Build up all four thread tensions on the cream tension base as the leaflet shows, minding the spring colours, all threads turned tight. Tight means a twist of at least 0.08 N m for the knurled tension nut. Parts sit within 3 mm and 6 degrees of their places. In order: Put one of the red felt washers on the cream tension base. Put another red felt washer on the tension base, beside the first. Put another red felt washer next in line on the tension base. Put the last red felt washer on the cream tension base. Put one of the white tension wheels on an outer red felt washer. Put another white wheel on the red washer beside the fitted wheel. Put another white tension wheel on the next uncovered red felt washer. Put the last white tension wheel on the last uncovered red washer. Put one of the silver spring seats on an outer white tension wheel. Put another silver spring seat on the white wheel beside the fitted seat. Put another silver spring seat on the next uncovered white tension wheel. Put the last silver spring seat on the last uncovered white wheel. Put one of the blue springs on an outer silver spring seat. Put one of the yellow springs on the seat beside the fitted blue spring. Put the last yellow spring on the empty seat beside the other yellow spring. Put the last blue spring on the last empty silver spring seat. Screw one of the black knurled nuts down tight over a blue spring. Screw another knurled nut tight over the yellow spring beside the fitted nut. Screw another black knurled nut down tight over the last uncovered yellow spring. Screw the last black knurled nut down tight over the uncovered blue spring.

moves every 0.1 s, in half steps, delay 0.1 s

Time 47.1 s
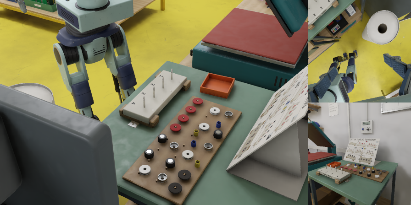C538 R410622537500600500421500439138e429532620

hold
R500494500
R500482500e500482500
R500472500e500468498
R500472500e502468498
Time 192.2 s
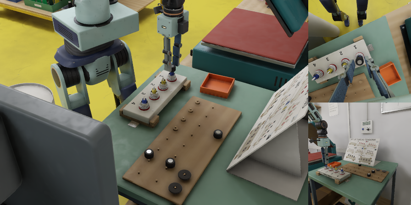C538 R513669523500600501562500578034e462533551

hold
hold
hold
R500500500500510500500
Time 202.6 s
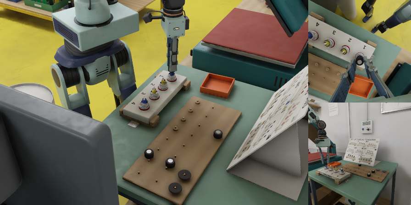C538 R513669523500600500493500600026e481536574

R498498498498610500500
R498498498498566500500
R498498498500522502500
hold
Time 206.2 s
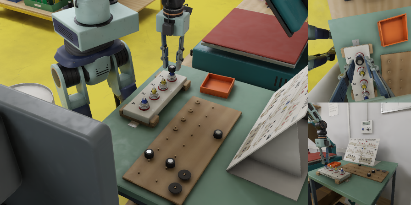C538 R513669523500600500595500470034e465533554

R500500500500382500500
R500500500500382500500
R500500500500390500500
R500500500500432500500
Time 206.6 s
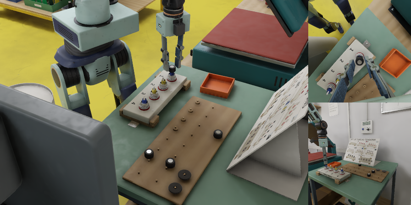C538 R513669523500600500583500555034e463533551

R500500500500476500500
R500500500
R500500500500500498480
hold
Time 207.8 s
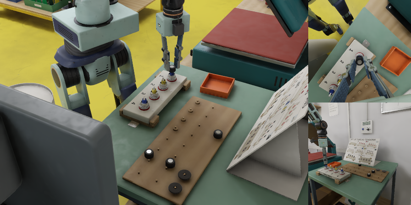C538 R513669523500600500596500529025e463533552

R500500500500616500500
R500500500500618500500
R500500500500620500500
R500500500500618500500
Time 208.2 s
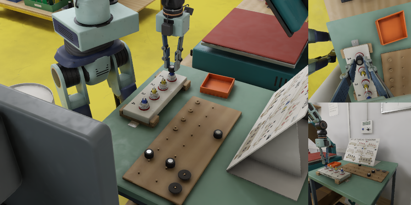C538 R513669523500600500583500444025e466533555

R500500500500620500500e519500519
R500500500500616500500
R500500500500618500500
R498500500500620500500
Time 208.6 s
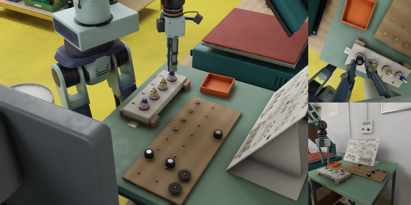C538 R513669523500600500508500400025e469533559

R498500500500616500500
R500500500500616500500
R500500500500618500500
R500500500500618500500
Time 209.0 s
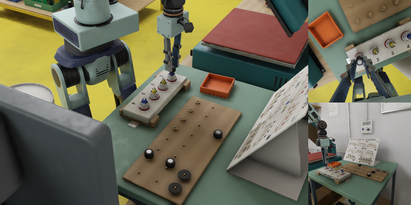C538 R513669523500600500420500440025e472533563

R500500500500620500500
R500500500500618500500
R500500500500620500500
R500500500498616500500e521506527
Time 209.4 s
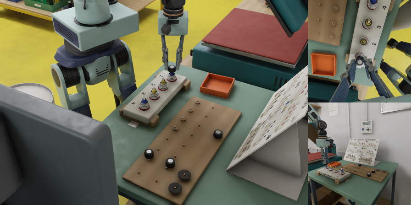C538 R513669523500600500404500526025e476534567

R500500500498616500500
R500500500498616500500
R500500500498620500500
R500500500498620500500
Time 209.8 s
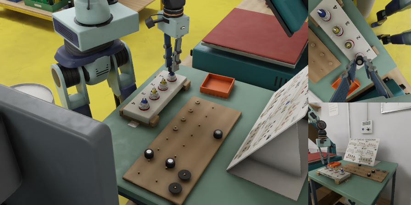C538 R513670523500600500459499591025e480536573

R500500500498618500500
R500500500498618500500
R500500500498612500500
R500500500498580500500
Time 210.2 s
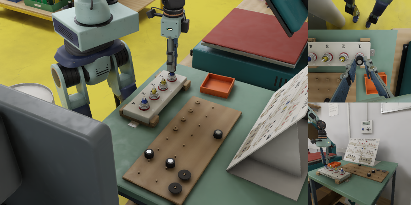C538 R513670523500600501537499593025e484538578

R500500500498546500500
R500500500500522500500
R500500500500508500500
hold
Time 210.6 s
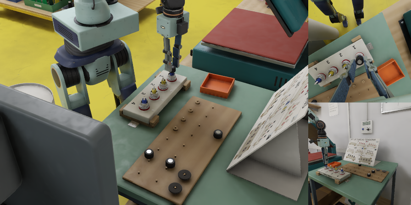C538 R513670523500600500571500571026e487539581

hold
R500500500500502500510
hold
hold
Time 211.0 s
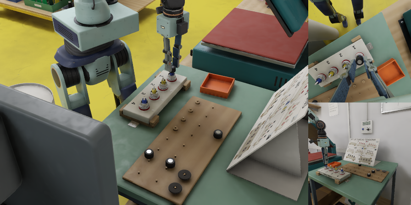C538 R513670523500600500571500570026e487539581

hold
hold
hold
R502484492500476500500
R507472482500448502500
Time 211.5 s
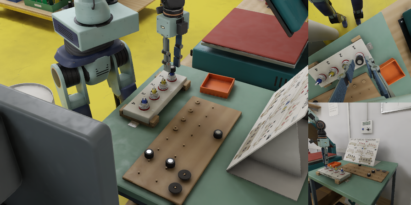C538 R513670523500600500572500570036e487539581

R518478457500428502500
R531492433500414500500
R536498416502406500500
R536500414502402500500
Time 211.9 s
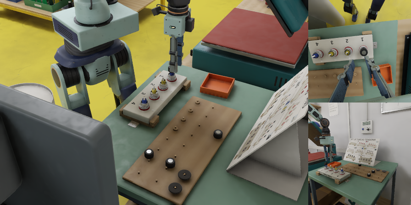C538 R518665512500600500519500598036e488540570

R538500414500402500500e525530435
R540500412498400498500e523532435
R540502414500400498500
R536500414500402498500
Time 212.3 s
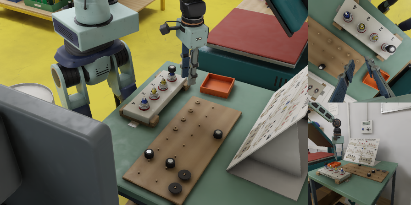C538 R526665495499600500455499589036e493546559

R536500412500400498500
R538500412500400498500
R538502414500402498500
R538504414498402498500
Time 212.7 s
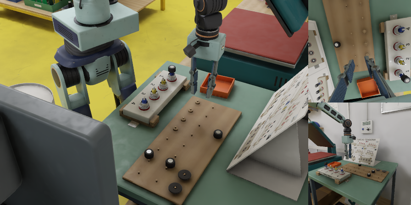C538 R536665474499600501403499524036e496558538

R534512420498400498500
R531524431500400498500
R524538447500402498500
R516548465498408498500
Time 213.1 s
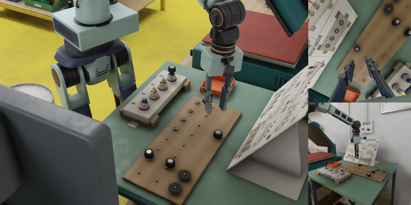C538 R543668459499600501409500459036e496568526

R509548484498424498500
R504540494498446500500
R500522498498472500500
hold
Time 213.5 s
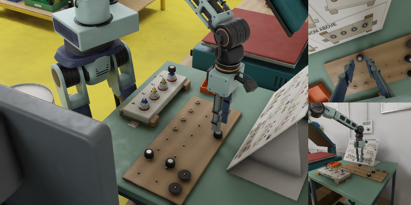C538 R546678454499600500445500417036e495577519

hold
hold
R500512502500500500500
R498524502
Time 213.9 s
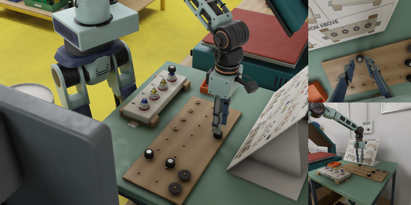C538 R546678454500600500448500415036e495577519

R498530502
R500524500
R500514502
hold
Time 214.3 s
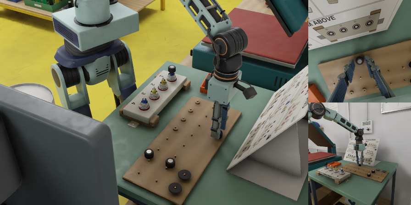C538 R545684454500600500448500415036e496579518

R500500500
hold
R500500500500500500484
hold
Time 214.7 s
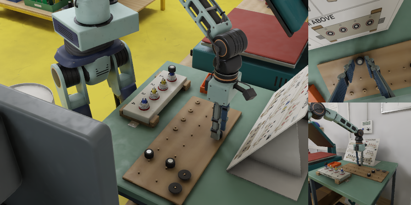C538 R545684455500600500448500415036e496579518

R500500500
hold
hold
R500500500500500500494
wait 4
R500476500500486500500
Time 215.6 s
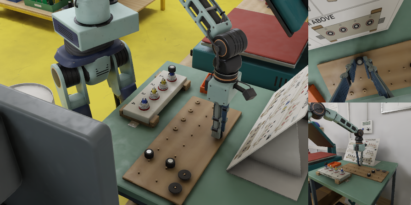C538 R545684455500600500448500415026e496579518

R500448500500470500500
R498420504500442500500
R492410510502416500500
R475424531502400500500e463434522
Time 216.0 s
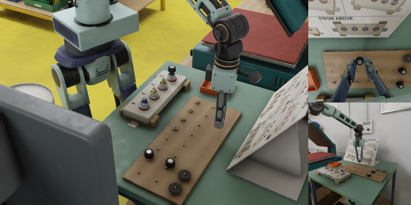C538 R545669456500600499487499401026e491570519

R461450556502394500500e453420532
R448478578500396502500
R440492587500396502500
R436500593502396502500
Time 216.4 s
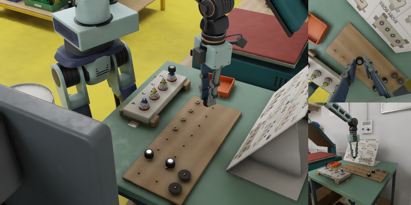C538 R535663468501600499555499416026e483557525

R436500593502398502500
R438500591502398502500
R436500593502396502500
R438500591502398502500
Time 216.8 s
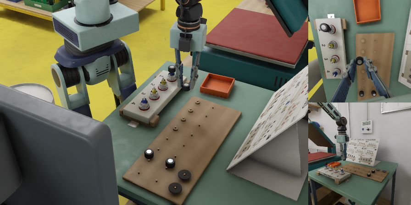C538 R521663488500600499598499480026e468542534

R438500591502400502500
R444500583502408502500
R453500570502420500500
R468500548502444500500
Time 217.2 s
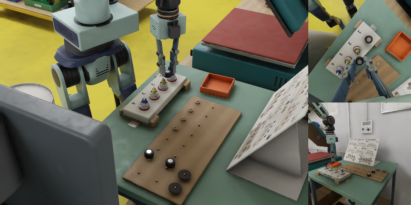C538 R507663507500600499587500550026e456534544

R481500525502472502500
R494500508502490502500
R500500502
hold
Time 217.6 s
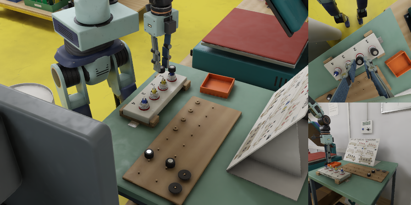C538 R503663512500600500575500566026e453532549

R500500500
R502502498
R506508490
R509514484
R507518488
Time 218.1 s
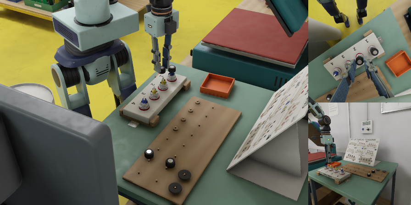C538 R504664510500600500575500566026e454533546

R504520496
R500518500
R500516500
hold
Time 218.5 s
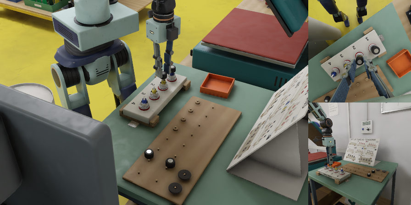C538 R505668509500600500575500566026e455534543

hold
R500504500
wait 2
R500504500500508500500
R500504500500548500500
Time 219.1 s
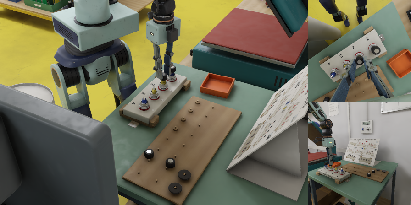C538 R505668509500600500575500566026e455534543

R500506500500594500500
R500506500500614500500
R500504500500620500500
R500504500500622500500
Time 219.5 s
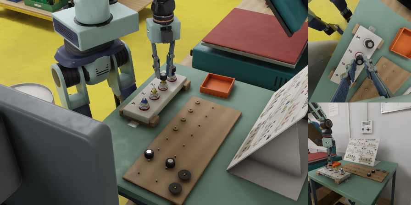C538 R505668509500600500600500503026e459534546

R500504500500620500500
R500504500500618500500
R500504500500620500500
R500504500500622500500
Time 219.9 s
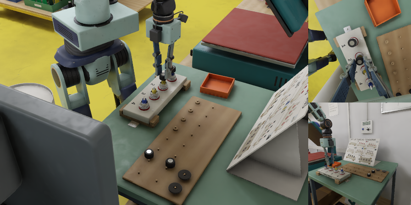C538 R505668509500600500565500424026e462533549

R500504500500618500500
R500504500500620500500
R500504500500622500500
R500504500500618500500
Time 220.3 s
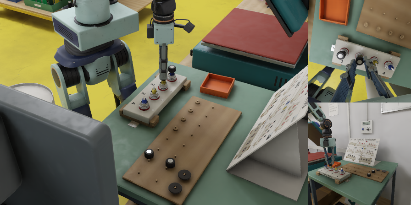C538 R505668510500600500492500400026e465533552

R500504500500620500500
R500504500500618500500
R500504500500622500500
R500504498498620500500e523504519
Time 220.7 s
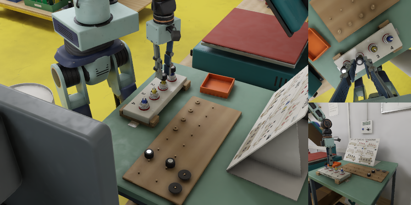C538 R505668510500600500411500454026e469533555

R500504498498618500500
R500504498500620500500
R500502498500618500500
R500502498498620500500
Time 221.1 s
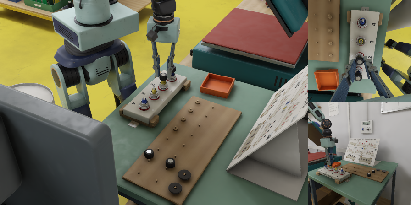C538 R505669510500600501408500540026e473534559

R500502500498620500500
R500502498498618500500
R500502498498618500500
R500502498498618500500
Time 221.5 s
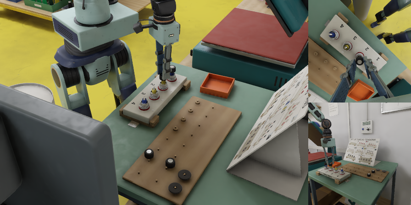C538 R505669510500600500465500594026e476535562

R500502498498620500500
R500502498498618500500
R500502500498610500500
R500502500498568500500
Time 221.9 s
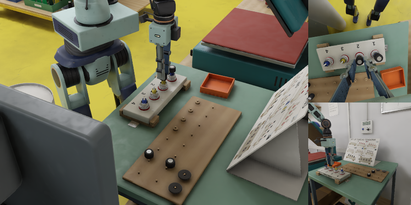C538 R505669510500600501560499580026e483538568

hold
hold
hold
R500502498500500500510
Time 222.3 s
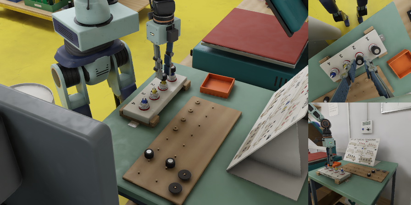C538 R505669510500600500575500567026e484538569

R500502498500500500508
R500500500
hold
R500500500500474500500
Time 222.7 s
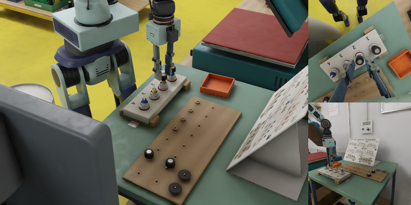C538 R505669509500600500575500567034e484538569

R500500500500426500500
R500500500500392500500
R500500500500384500500
R500500500500380502500
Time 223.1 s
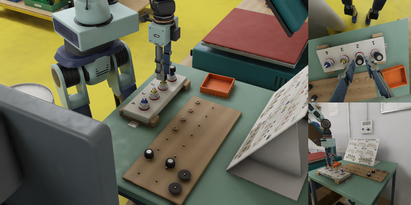C538 R505669510500600500536500593034e480536566

R500500500500382500500
R500500500500382500500
R500500500500382500500
R500500500502382500500
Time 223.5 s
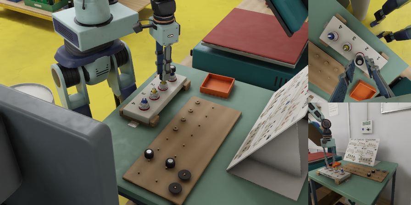C538 R505669510500600500449500586034e475535561

R498500500502382500500
R500498500500382500500
R500500500500382500500e488498491
R500500500500382500500
